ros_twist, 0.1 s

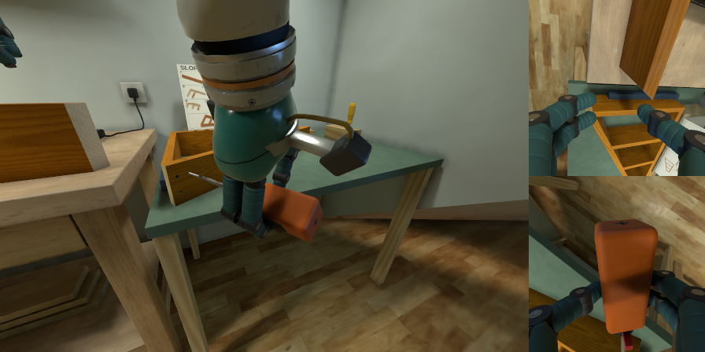R 398 -9 108, 44 -12 -89, -73 53 -43, 35, tips 0 -21 141, 12 31 148, -12 31 148. L 481 353 290, 35 1 -94, 82 49 31, 44, tips 0 31 145, 12 -30 147, -12 -30 147. Base. Head 0 25. Camera 199 0 235, 91 0 -42, 0 -100 0

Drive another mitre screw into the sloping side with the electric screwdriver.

right_twist: {linear: {x: 0.036, y: 0.083, z: -0.087}, angular: {x: 0.10, y: -0.02, z: -0.05}}
right_gripper: {position: 0.020}
right_thumb: {thumb_x: 0.000, thumb_y: 0.000, thumb_z: 0.000}
right_index: {index_x: 0.000, index_y: 0.000, index_z: 0.000}
right_middle: {middle_x: 0.000, middle_y: 0.000, middle_z: 0.000}
left_twist: {linear: {x: 0.000, y: 0.000, z: 0.000}, angular: {x: 0.00, y: 0.00, z: 0.00}}
left_gripper: {position: 0.043}
left_thumb: {thumb_x: 0.000, thumb_y: 0.000, thumb_z: 0.000}
left_index: {index_x: 0.000, index_y: 0.000, index_z: 0.000}
left_middle: {middle_x: 0.000, middle_y: 0.000, middle_z: 0.000}
cmd_vel: {linear: {x: 0.000, y: 0.000}, angular: {z: 0.00}}
head: {pan: 0.00, tilt: 0.00}
